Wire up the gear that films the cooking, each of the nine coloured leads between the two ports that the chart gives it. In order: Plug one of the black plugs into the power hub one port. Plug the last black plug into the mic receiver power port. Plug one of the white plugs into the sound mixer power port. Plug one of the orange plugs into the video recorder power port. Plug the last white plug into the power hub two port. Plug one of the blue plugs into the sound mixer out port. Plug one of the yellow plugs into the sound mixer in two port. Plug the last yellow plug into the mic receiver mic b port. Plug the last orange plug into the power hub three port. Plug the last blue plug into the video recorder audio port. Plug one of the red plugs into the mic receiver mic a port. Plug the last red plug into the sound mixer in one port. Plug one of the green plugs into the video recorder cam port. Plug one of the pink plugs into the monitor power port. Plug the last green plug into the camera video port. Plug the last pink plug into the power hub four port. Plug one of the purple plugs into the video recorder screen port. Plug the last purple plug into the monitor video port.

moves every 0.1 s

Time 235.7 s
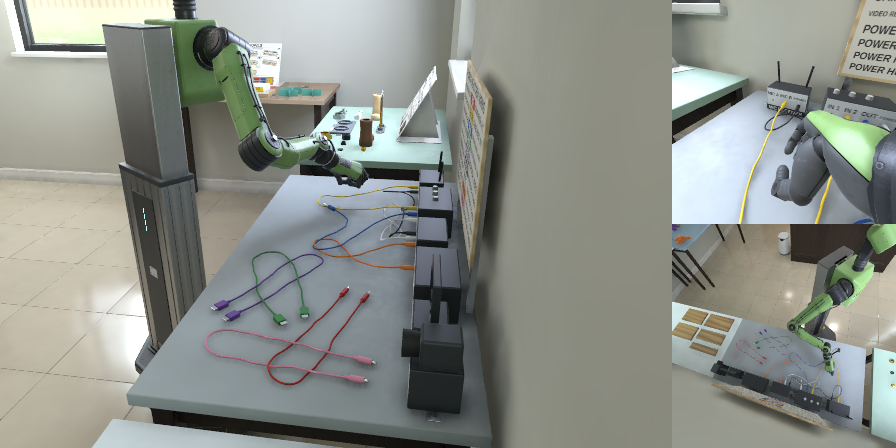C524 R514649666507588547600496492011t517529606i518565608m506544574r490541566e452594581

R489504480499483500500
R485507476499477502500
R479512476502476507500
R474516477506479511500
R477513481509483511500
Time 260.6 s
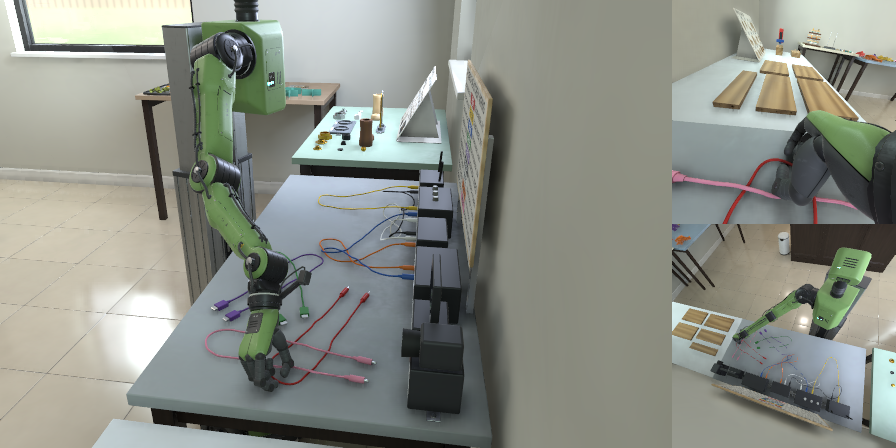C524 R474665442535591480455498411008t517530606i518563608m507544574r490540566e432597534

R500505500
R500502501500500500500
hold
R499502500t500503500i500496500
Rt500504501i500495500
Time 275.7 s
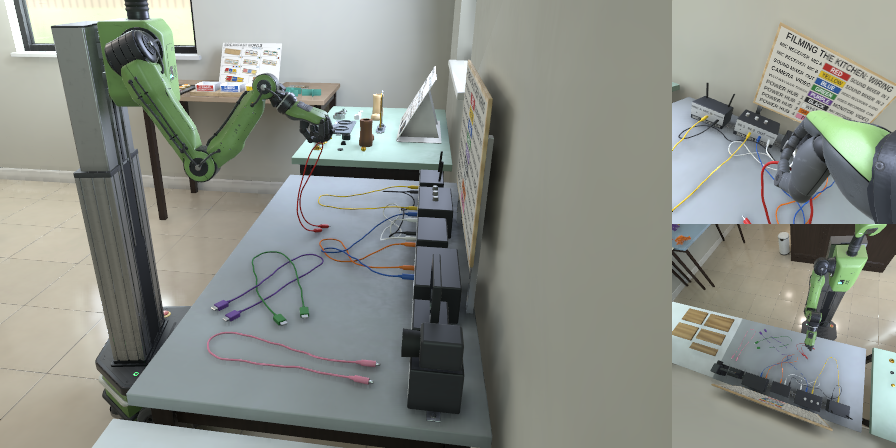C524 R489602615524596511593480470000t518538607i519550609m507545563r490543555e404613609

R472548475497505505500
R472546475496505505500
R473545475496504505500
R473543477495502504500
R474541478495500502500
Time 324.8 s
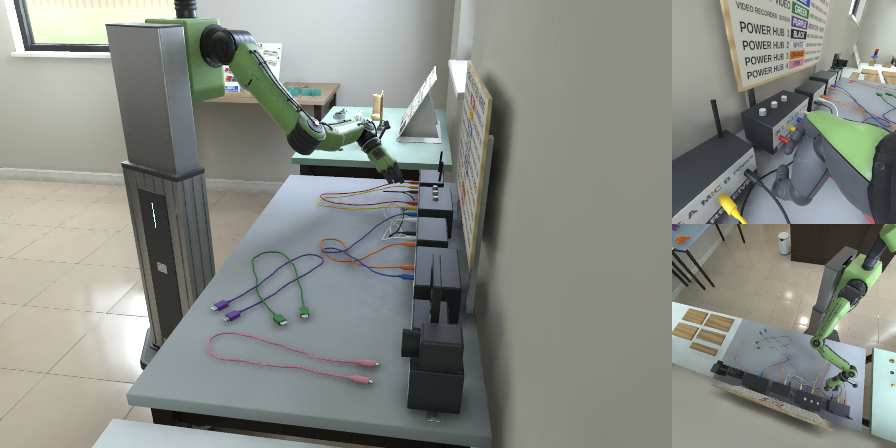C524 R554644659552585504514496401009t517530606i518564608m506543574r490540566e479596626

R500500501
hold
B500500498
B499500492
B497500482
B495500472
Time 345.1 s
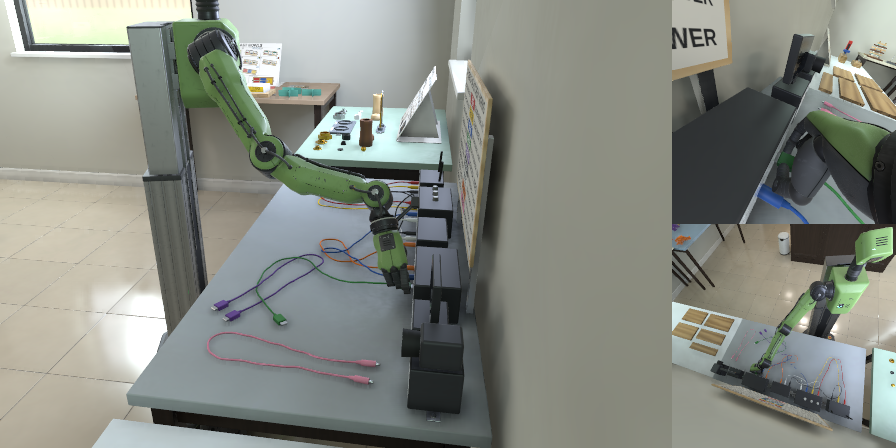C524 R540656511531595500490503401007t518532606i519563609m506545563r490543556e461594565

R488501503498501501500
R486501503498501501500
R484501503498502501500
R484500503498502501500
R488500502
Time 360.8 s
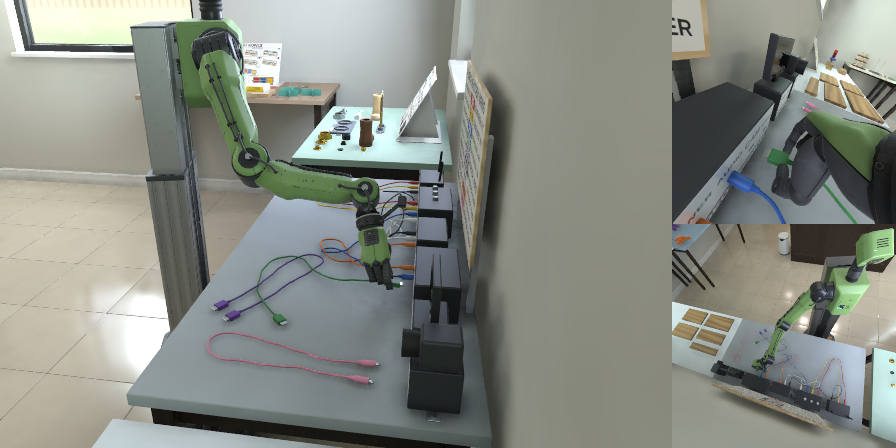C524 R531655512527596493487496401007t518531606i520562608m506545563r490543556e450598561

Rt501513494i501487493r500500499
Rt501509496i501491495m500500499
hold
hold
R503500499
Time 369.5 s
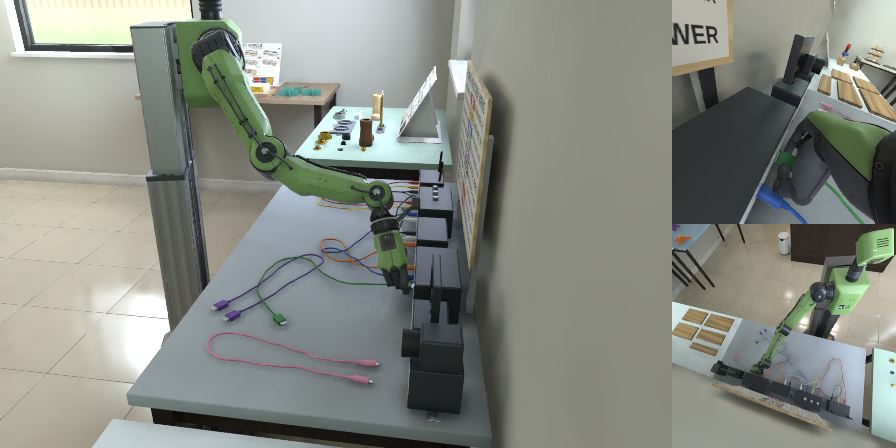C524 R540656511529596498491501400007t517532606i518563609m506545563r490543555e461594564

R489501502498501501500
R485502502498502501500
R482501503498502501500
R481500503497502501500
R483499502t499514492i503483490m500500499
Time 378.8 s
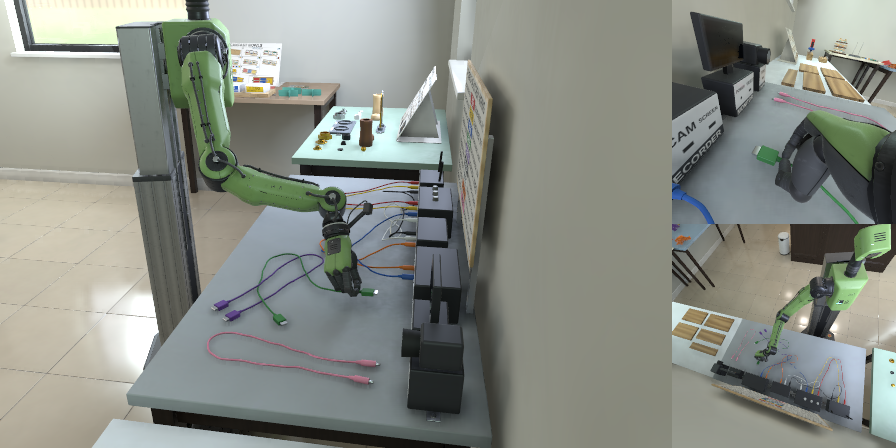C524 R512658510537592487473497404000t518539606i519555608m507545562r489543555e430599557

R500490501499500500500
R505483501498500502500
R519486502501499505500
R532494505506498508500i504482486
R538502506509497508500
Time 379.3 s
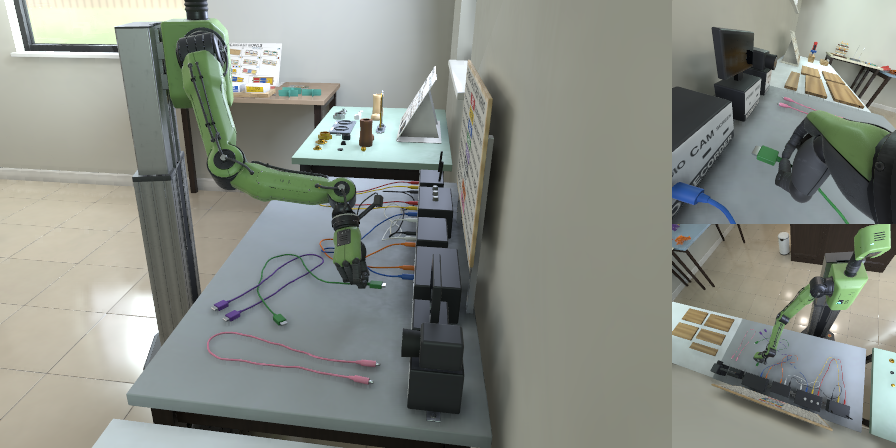C524 R519653511532594489474498403000t518539606i519555608m507545562r489543555e439598559

R535506505509496506500
R527506503507496502500
R519503501504496498500
R510501500
hold
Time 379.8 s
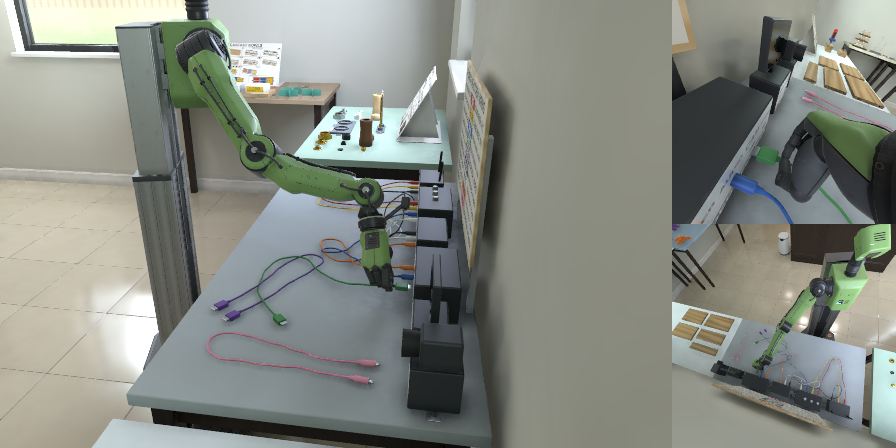C524 R532656513528596501480507402000t518539606i519555608m507545562r489543555e455594565

hold
hold
R500498499
R499497498
R500498498
R500499499500500500500
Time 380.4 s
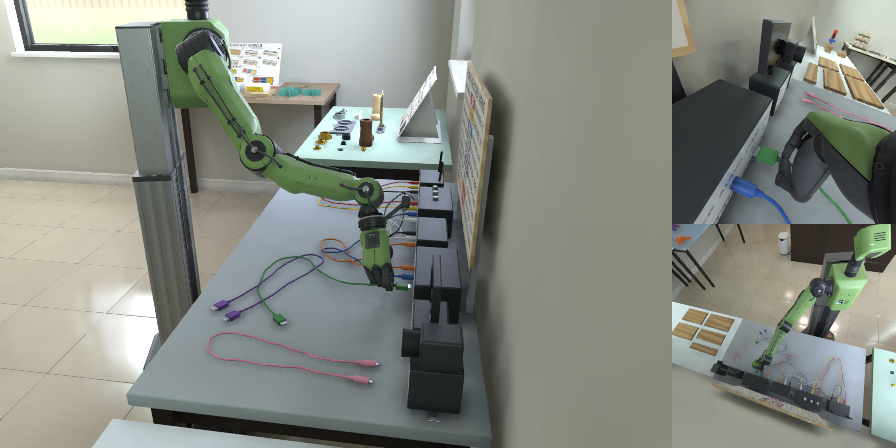C524 R532655512529596501480507402000t518539606i519555608m507545562r489543555e455593565

hold
R500499500
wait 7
R501500501500500499500
R502501501500500498500
R503501501500500498500
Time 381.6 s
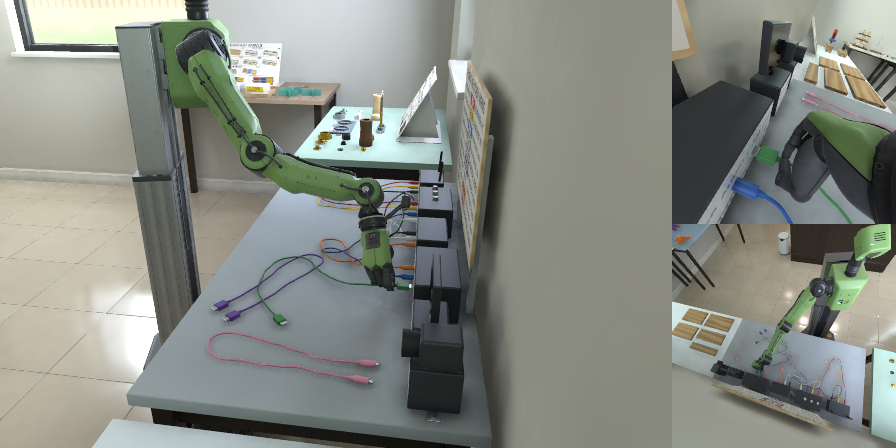C524 R532655512530595501480507402000t518539606i519555608m507545562r489543555e455593565

R503501500501501498500
R504500500
R504500499
hold
hold
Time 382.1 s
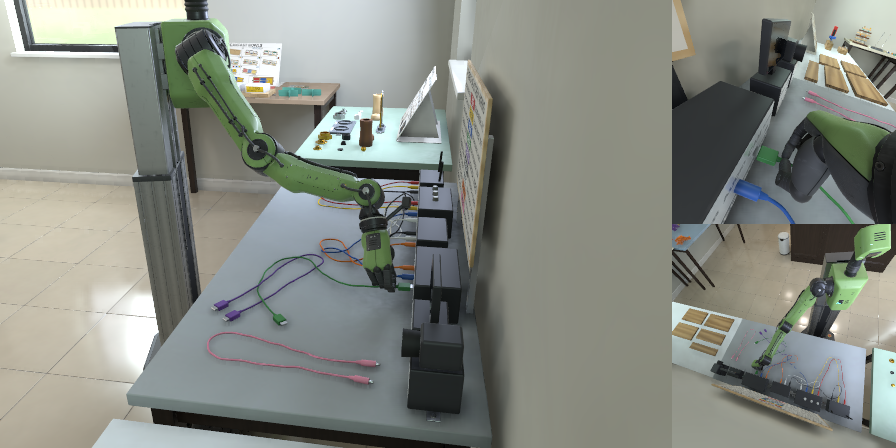C524 R533656512531595501479508403000t517539606i519555608m507545562r489543555e456593566

Rt504518489i505482485
hold
hold
R503499501
R504498501
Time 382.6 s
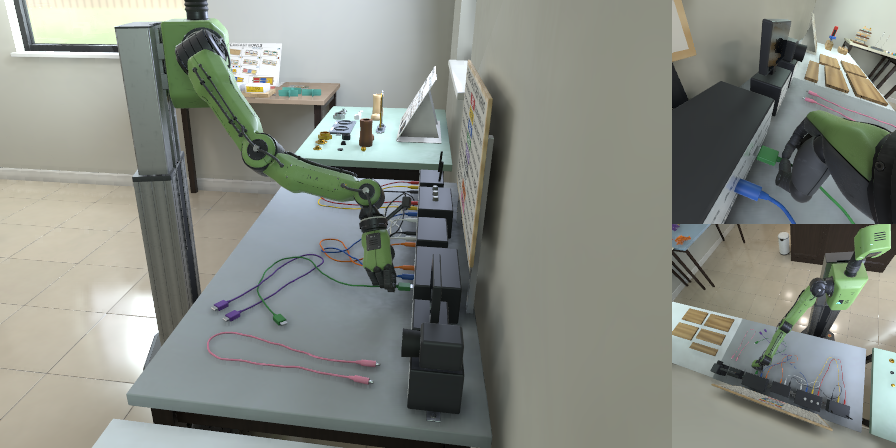C524 R533656512532595501479508403000t517539606i519555608m507545562r489543555e456593566

R505498501500499499500
hold
R506499500
R506499500501500500500
hold
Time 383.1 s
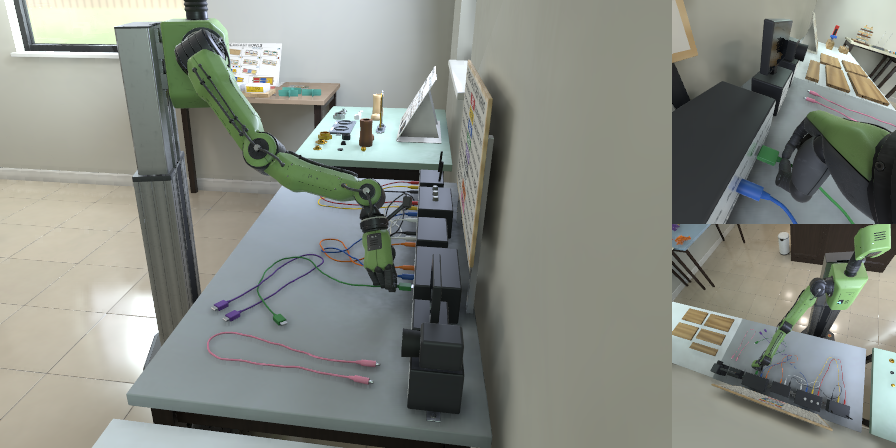C524 R534656512532595502479509403000t517539606i519555608m507545562r489543555e457592566

hold
hold
hold
R505498500500499499500
R506498500
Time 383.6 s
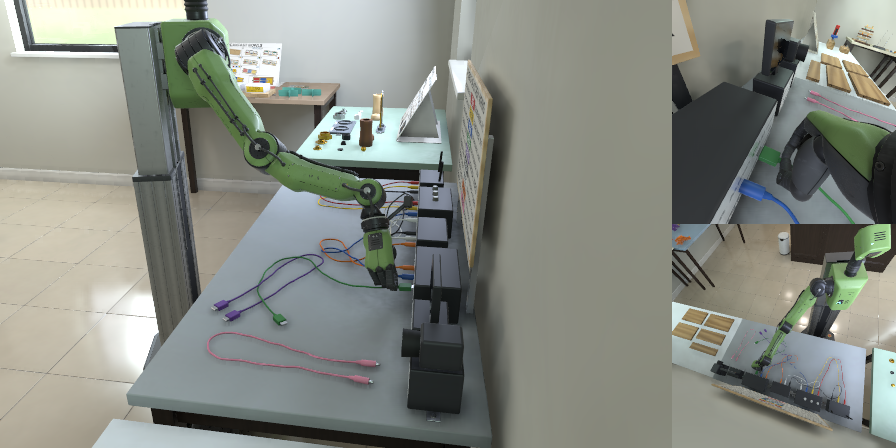C524 R535655512533594502480509402000t517542605i519552606m507545562r489543555e458592566

R506498500t504518487i504485490
R502500500t503517489i503485490
R501499500501500500500
R501499499
Rt503517488i503484489
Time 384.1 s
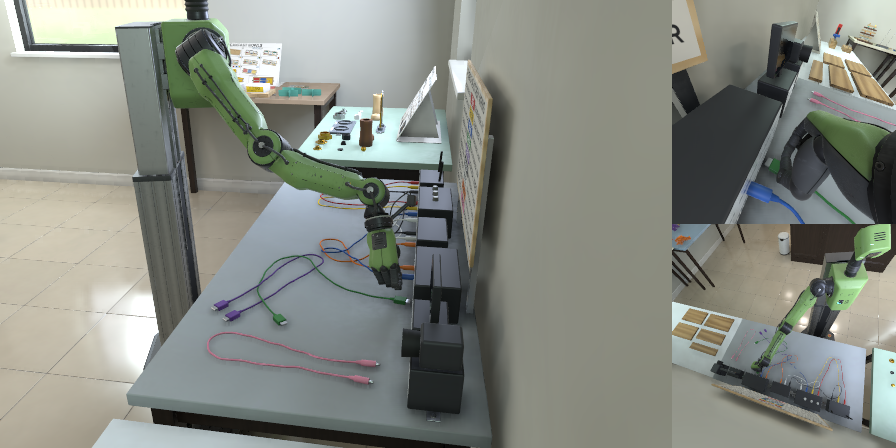C524 R537655512533594503480510402000t517543605i520552606m507545562r489543555e460590566

hold
R500500501t503515489i503486490m500500499r500501499
Rt502511492i502490493m500501497r500501498
Rt501506496i501494497
Rt501501498i501499499r500501498
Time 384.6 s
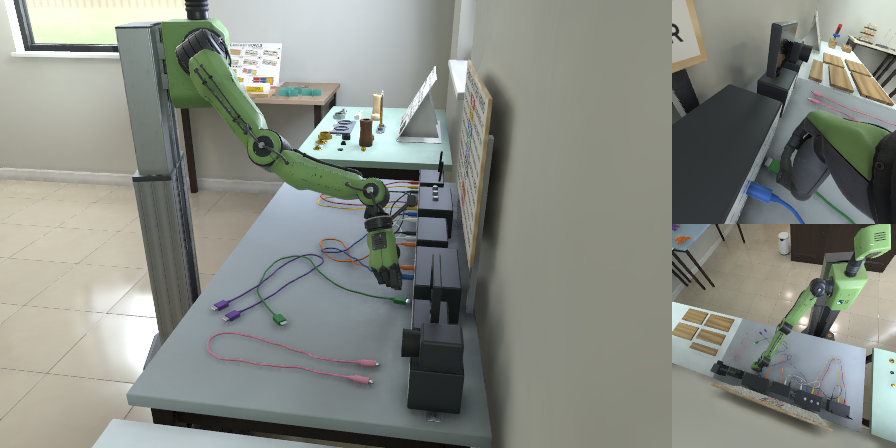C524 R536655512533594503480510402000t517542605i520551606m507546560r489544554e460590566

R497500501500500501500t500499499i500501500r500500499
R491500502500501504500t500493501i499508501m500499505r501498504
R483503504499501505500t500487501i499514502m500498509r501498506
R478507506497500503500t500486501i498514501m500498509r500498508
R475513508495498500500t500491500m500500506
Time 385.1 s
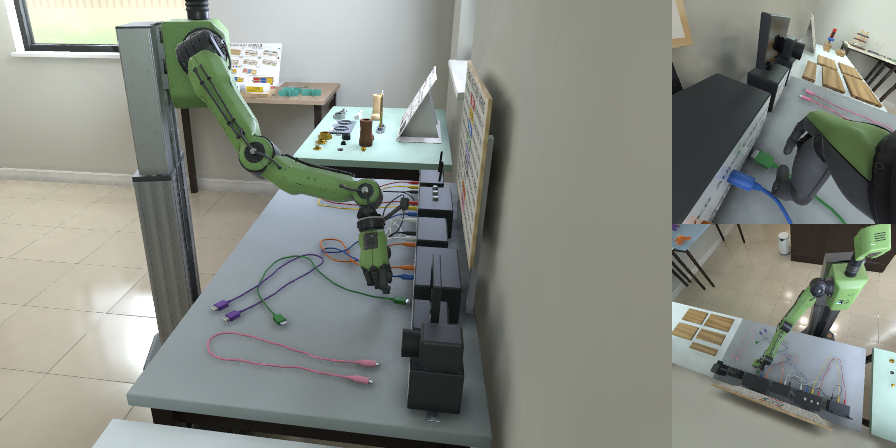C524 R529657514528596500479506402012t517528606i518566608m507544568r490541560e454594565

R476516508495495497500i499503500m499500506r500499506
R480516508496494495500m499500505r500499505
R485513507497495495500t500501500
R491511505499496497500i500499500
R497511503501498500500
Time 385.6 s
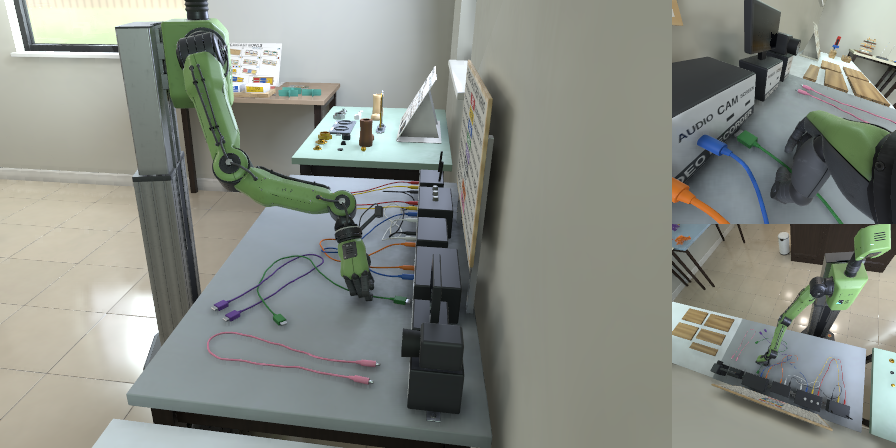C524 R521664517534594497488501401013t517527606i518567608m506544574r490540566e438601562

R500509502
R501505501501500501500t500501500
R500502500
Ri499499500
hold
Rt500503500i500496500
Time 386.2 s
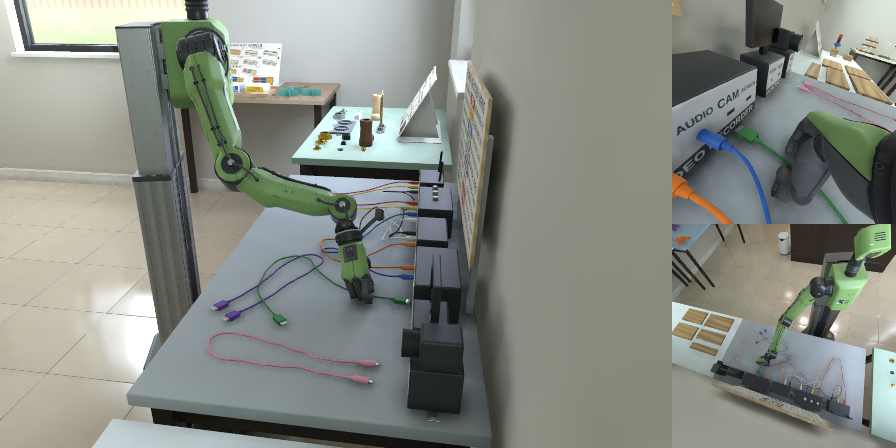C524 R521666517533594498488502401012t517528606i517566607m506544574r490540566e439601563

Rt500504500
R500502501i500496500
Rt500503500i500496500
Ri500496501
Rt500502500i500496501
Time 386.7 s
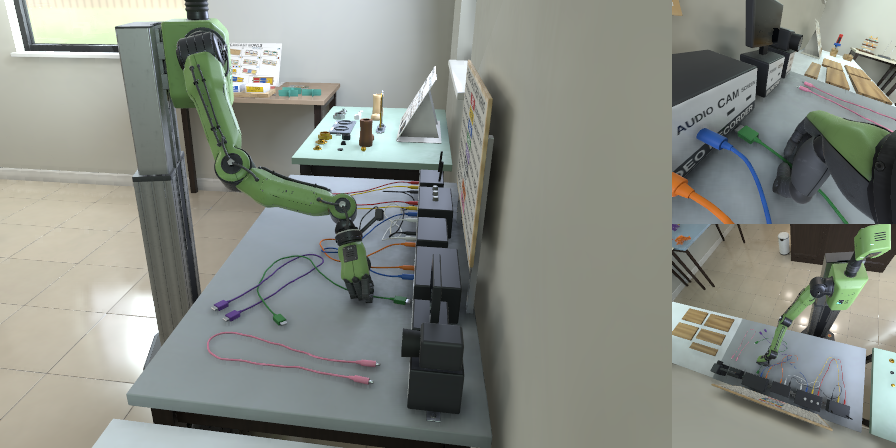C524 R521666517533594498488502401004t517533606i518561607m506544574r490540566e439601563

Rt500502500i500496500
Rt500502500i500495500
Rt500503500
Ri500496500
Rt500502500i500496500
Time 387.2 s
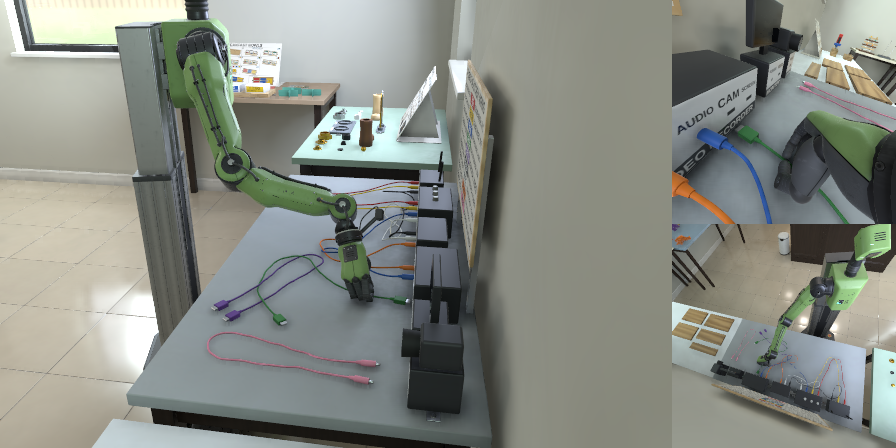C524 R521666517533594498488502401000t517537606i519556607m506544574r490540566e439601563

Rt500502500i500496500
Rt500502500i500496500
Rt500503500i500496500
Rt500503501
Rt500504501i500496500
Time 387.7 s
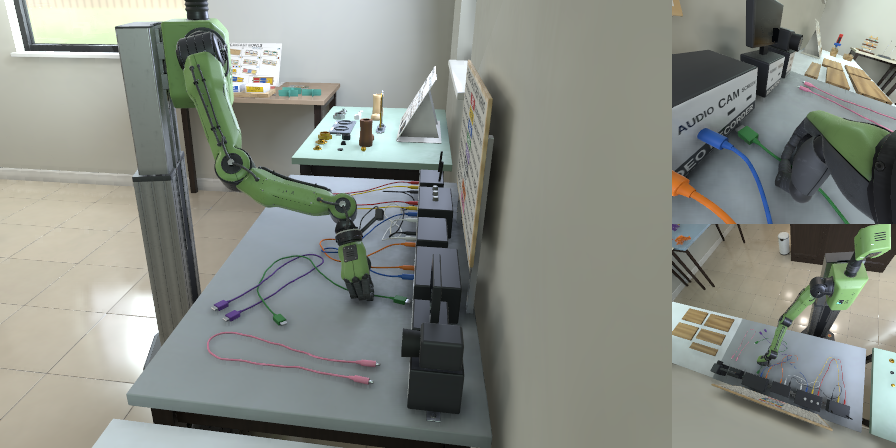C524 R521666517533594498488502401000t517539606i519553608m506544574r490540566e439601563

Rt500504500i501496499
Rt501503498
Rt502511493i503489493m500500498r500500498
Rt503518488i504483487m500500497r500500497
R499502499t503520486i504482486
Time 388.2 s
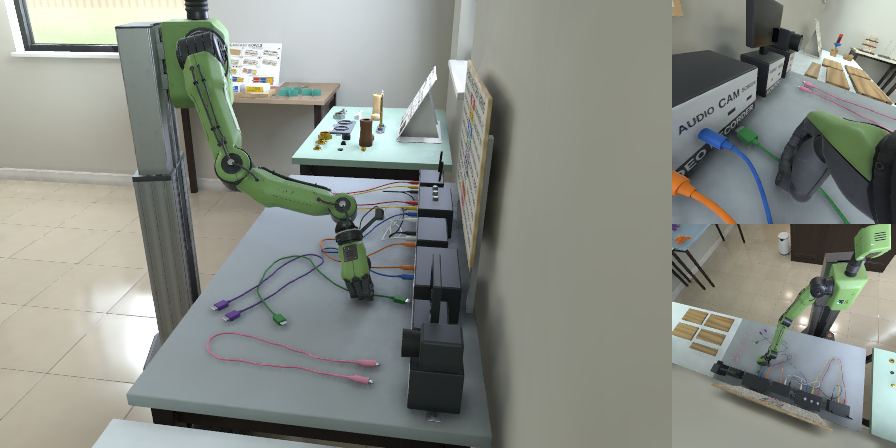C524 R521666517533594498488502401000t517539607i519552608m506544572r490540564e439601563

R497501499m500500497r500500497
R493500499499500499500m500500497r500500497
R486499498498501496500i504482486m500500497
R479499498497501494500m500500497r500501497
R476499498498500493500m500500497
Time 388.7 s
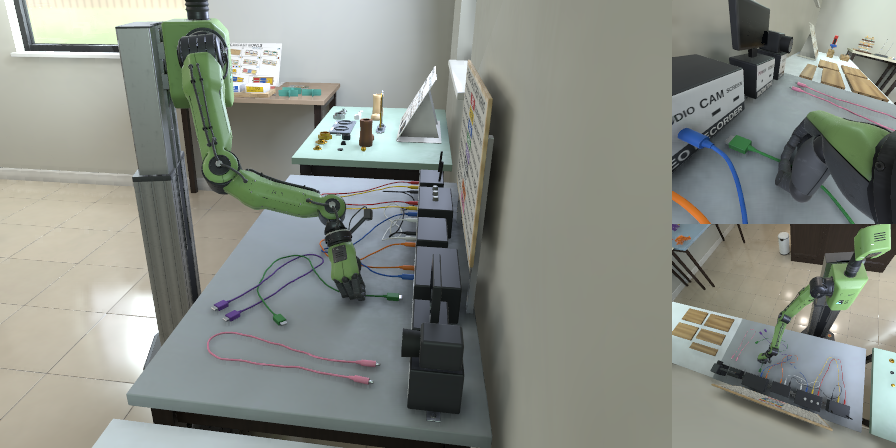C524 R515665517538592495487500401000t517539607i519552608m506544567r490541560e431602560

R475500498498500493500t502517489i503485489m500500497r500501497
R477501499499500495500t502512493i502489493m500500497r500501497
R482501500499500496500t502510494i502491494
R490501500500500498500t501506496i501496496m500500501r500500501
Rt500497499i499506499m500500505r500499505
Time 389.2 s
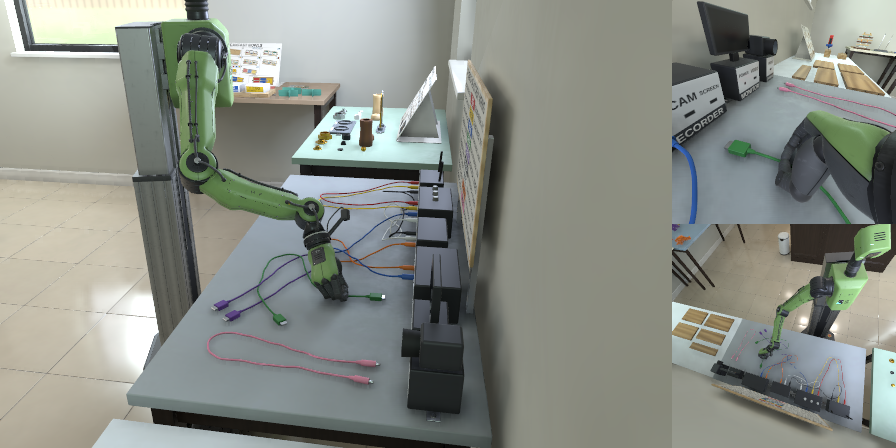C524 R506665516545589494487500401000t517539607i519552608m506544565r490542557e418599554

Rt500491500i498512500m500498507r500498508
Rt500489501i498512500m500500508
Rt500492501r500500505
Rt500497500
hold
Rm500500501
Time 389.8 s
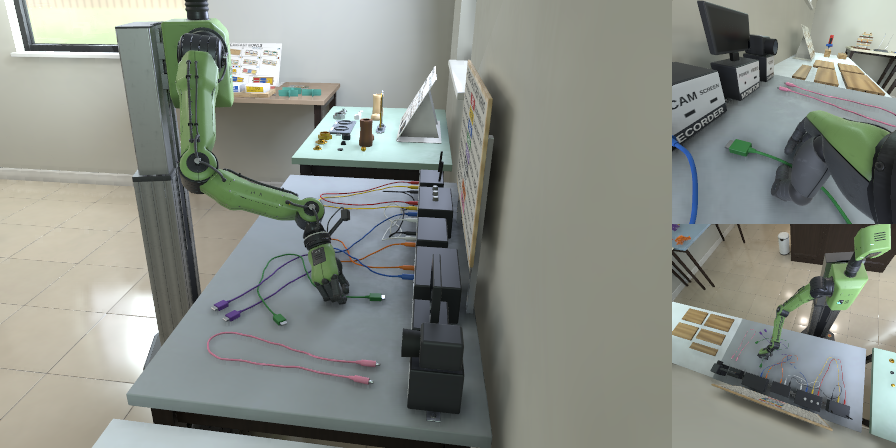C524 R506665516545589494487500401010t517529607i517565608m506544574r490541566e418599555

R500498500i500499500
R500494500499500498500
R503485500499500495500
R508478499499500493500
R514474498498500493500
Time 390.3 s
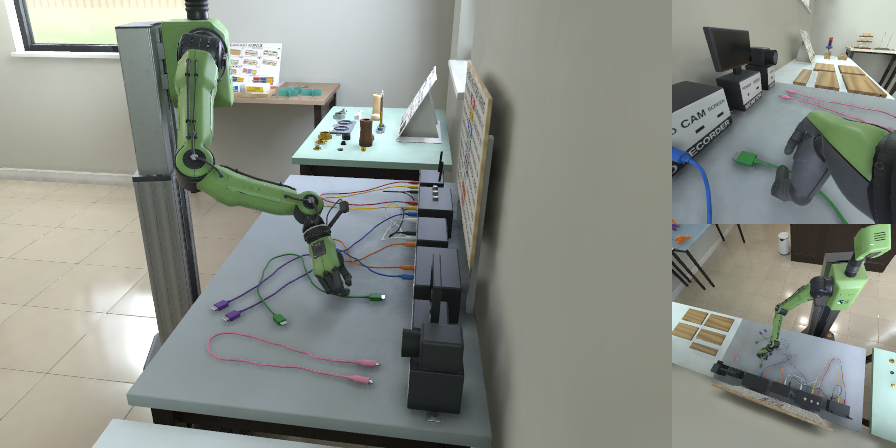C524 R509658516551586493487499401010t517529607i518565608m506543574r490541566e417597552

R517475497499500494500
R517481497499500495500
R513489498
R507495499
hold
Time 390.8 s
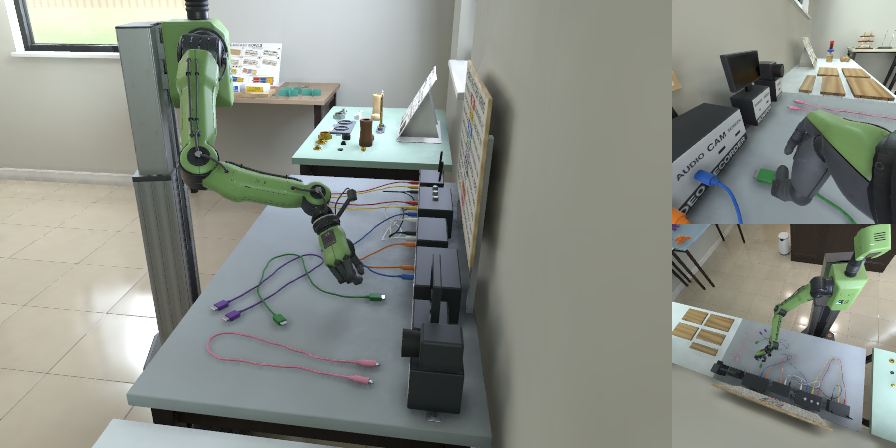C524 R515652515556583492487499401010t517529607i518565608m506543574r490541566e420595551

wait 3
Rt500499501i499501502
Rt501493509i498509511
Rt502482517i497524517
Rt500470516i497533513
Rt499470508i500527505
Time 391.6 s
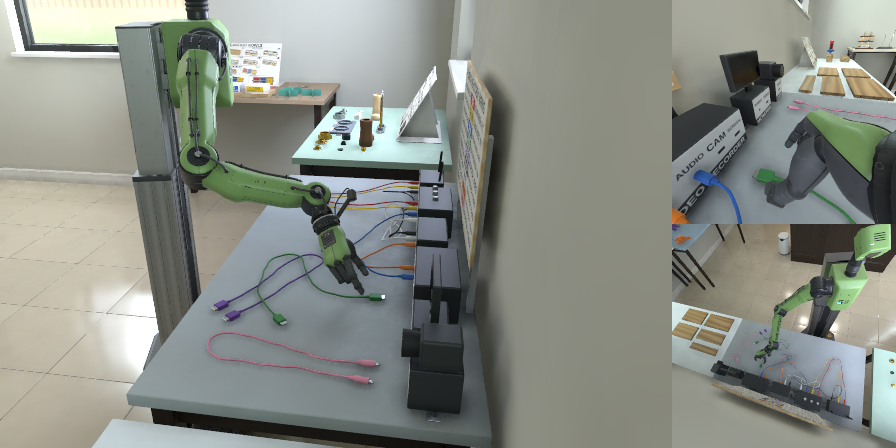C524 R515652515556583492487499401048t518506624i514595625m506544574r490541566e420595551

Rt498478501
Rt497489499i501507499
Rt498494499
hold
R501500500t499505501i500496501
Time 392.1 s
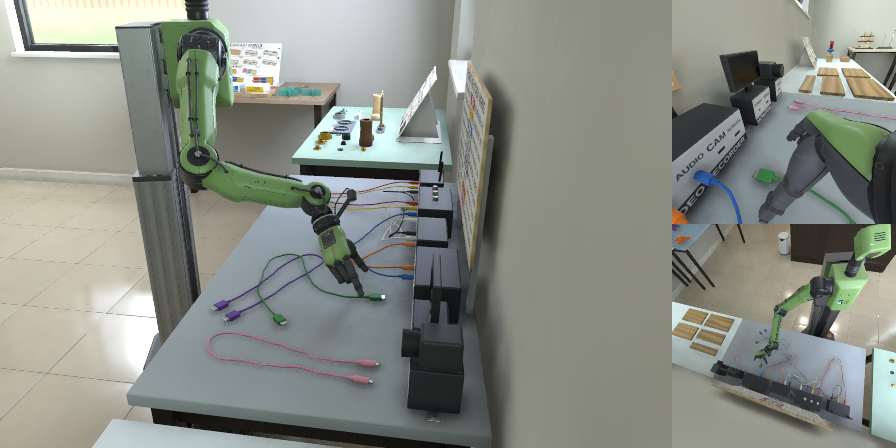C524 R515652515556583492487499401070t516489623i515603624m506544574r490541566e420595551

R503502500500501503500t499513501i500488501
R506505500500501506500t500515501i500488501
R509508501500502510500t500511500
R510509501501502512500t500510499i500492499
R509508501501501511500t500511500i500491500
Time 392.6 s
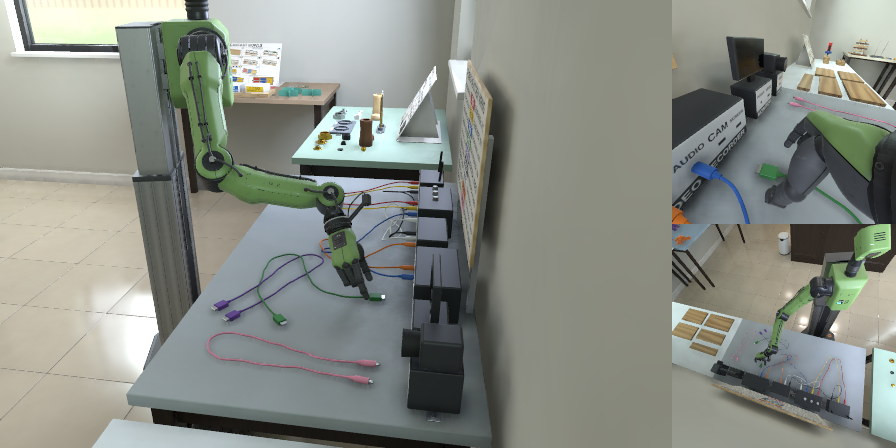C524 R519655515543590491485498401043t515508624i515587626m506544574r490541566e428599556

R506505500501500508500t500512500i500490500
R502502500t500512500i500488500
Rt500509500i500489500
Rt500501500i500499500
Rt500508499i501489498m500500499r500500499
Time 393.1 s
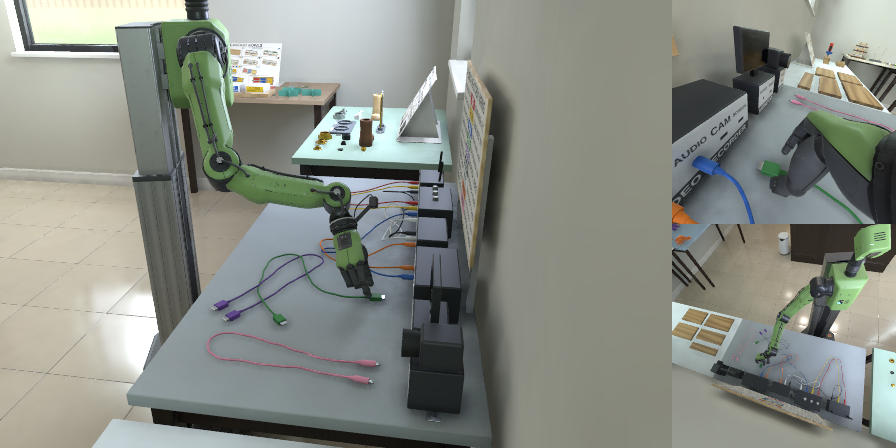C524 R519656515538592492485498401024t515520624i515575626m506544574r490541566e433599558

Rt500501500i500496500m500500499r500499500
Rt500503500i500496500m500500501
Rt501508498i501492498m500500499r500500499
R501502500500498501500t500499500i500499500m500500501r500501500
R503505499499495502500t501508498i501492498m500500499r500500499
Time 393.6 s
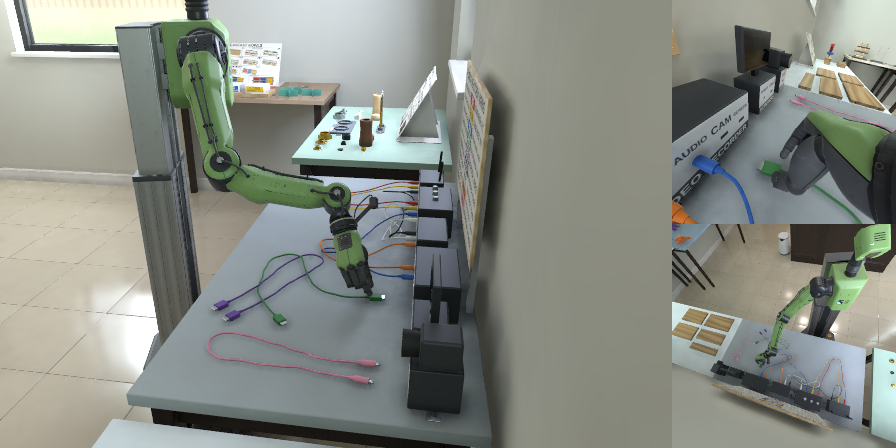C524 R519657515538592492487497401013t515526624i516566625m506543574r490541566e433599558

R504508499500494503500t499497501i499505501m500500501r500500501
R504509499500495502500
R503508500500497501500
R501506500500498501500
hold
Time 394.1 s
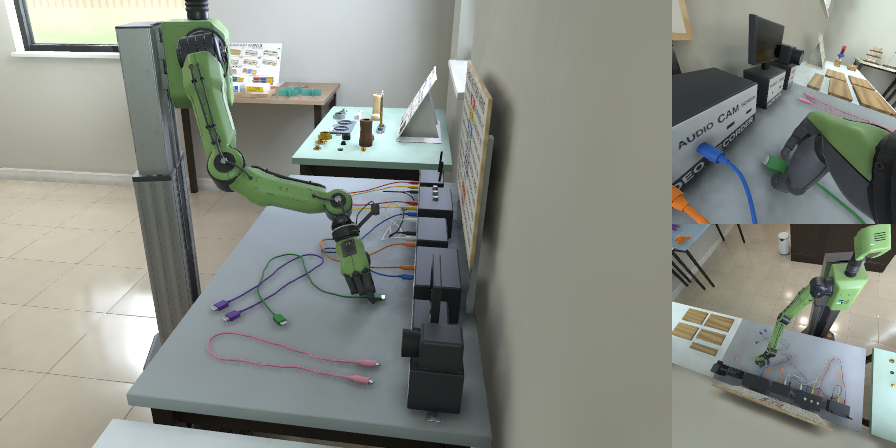C524 R521661514535593495494497400016t515525624i515569625m506543574r490540566e435600560

R499502500
Rt500500501
Rt500504500i500496500
Rt500505500
Rt500505500i500496500
Rt500505500i500496500
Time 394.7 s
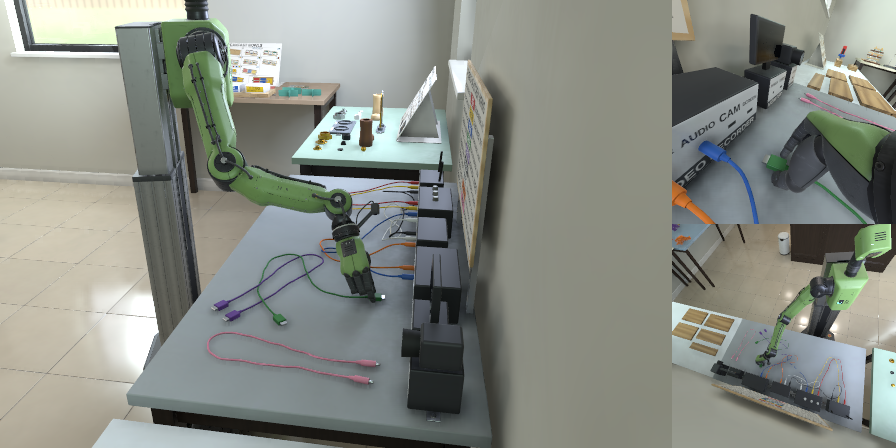C524 R521661515535593495494497400011t515528625i515566625m506543574r490540566e435600560

Rt500505500i500496500
Rt500505500i500495500
Rt499506500i500495500
Rt500503499i500498499
Rt501517494i502485494m500500498r500500498
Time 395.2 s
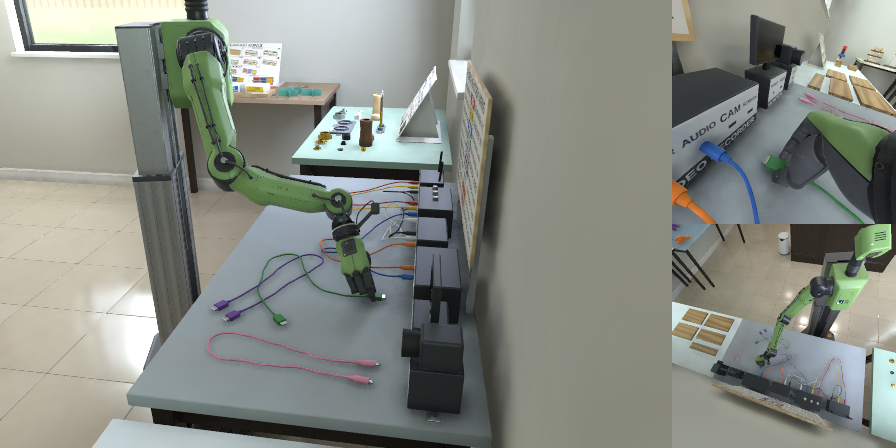C524 R521661515536593495494497400008t515530625i515562625m506543574r490540566e435600560

Rt503530488i505473488m500500497r500500497
Rt504537482i506468483
Rt504536483m500500497r500500497
Rm500500497r500500497
Ri505468483m500500497
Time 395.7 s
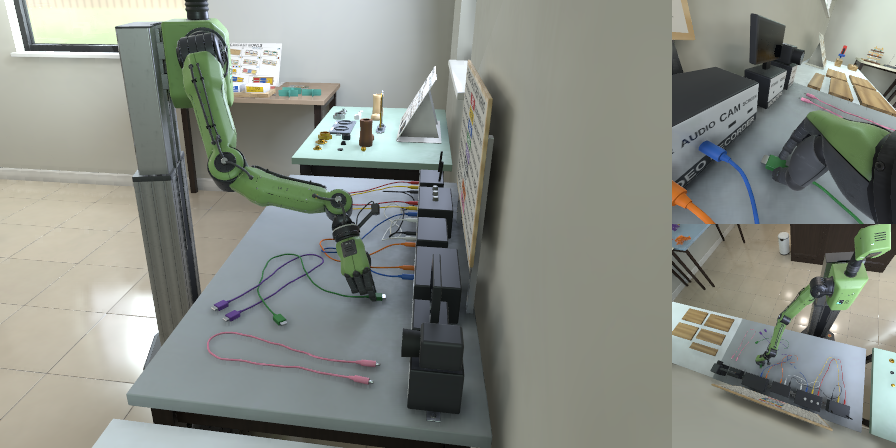C524 R521661515535593495494497400005t516532624i517561625m506544569r490540561e435600560

Rm500500497r500500497
hold
Rm500500497r500501497
R498499499
R498497499m500500497r500501498
R498492499499500500500t503531486i504471486m500500497r500501498
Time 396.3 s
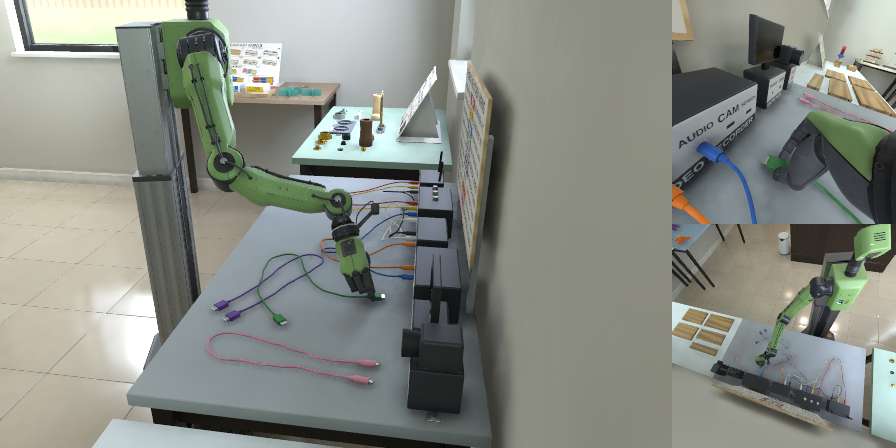C524 R521660514535593495494497400005t515532624i517561625m507544565r490542557e435600560

R499487500498501500500t503523491i503478491
R499484501498501500500t502516495i501485495m500501498r500501498
R499484501498501500500r500501499
R499485501498501500500t503516495m500501499
R499488501498500500500
